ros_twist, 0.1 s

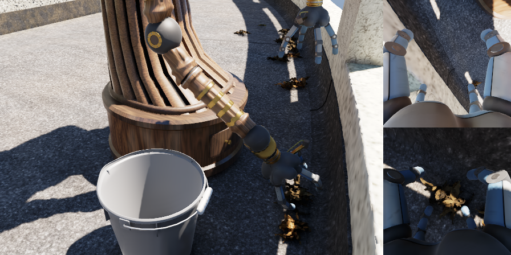R 564 -81 58, 46 42 -78, 6 -90 -44, 139, tips 0 -83 179, 75 0 179, 0 76 179, -75 0 179. L 433 336 404, 7 -2 -100, -84 -54 -5, 195, tips 0 110 179, 110 0 179, 0 -110 179, -110 0 179. Camera 679 -972 797, -45 73 -52, 85 53 0

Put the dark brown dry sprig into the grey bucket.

right_twist: {linear: {x: 0.002, y: -0.005, z: -0.015}, angular: {x: 0.00, y: 0.00, z: 0.00}}
right_gripper: {position: 0.120}
right_thumb: {thumb_x: 0.000, thumb_y: 0.030, thumb_z: 0.000}
right_index: {index_x: -0.035, index_y: 0.000, index_z: 0.000}
right_middle: {middle_x: 0.000, middle_y: -0.033, middle_z: 0.000}
right_ring: {ring_x: 0.034, ring_y: 0.000, ring_z: 0.000}
left_twist: {linear: {x: 0.000, y: 0.000, z: 0.000}, angular: {x: 0.00, y: 0.00, z: 0.00}}
left_gripper: {position: 0.195}
left_thumb: {thumb_x: 0.000, thumb_y: 0.000, thumb_z: 0.000}
left_index: {index_x: 0.000, index_y: 0.000, index_z: 0.000}
left_middle: {middle_x: 0.000, middle_y: 0.000, middle_z: 0.000}
left_ring: {ring_x: 0.000, ring_y: 0.000, ring_z: 0.000}
